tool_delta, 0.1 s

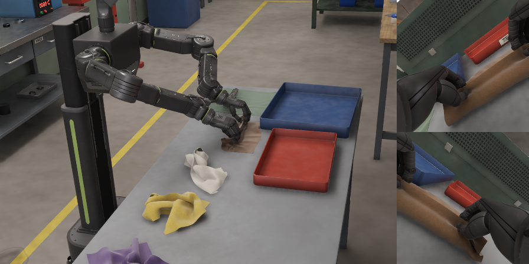R 88 911 1866, 36 93 0, 88 -34 -33, 0, tips 14 38 102, 19 50 105, 3 49 105, -10 49 102, -24 49 92. L 131 911 2006, 29 93 -21, -91 34 25, 0, tips 13 -40 101, 19 -50 106, 3 -49 105, -10 -48 102, -24 -50 92. Base. Camera 1757, -2 43 90, 100 5 0

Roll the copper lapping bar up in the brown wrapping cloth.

R500502498500500500522t498478504i498505499m500506500r500505500l500507500 L500499498500500500522t499525505i498496499m500494500r500494500l500494500 B500500500
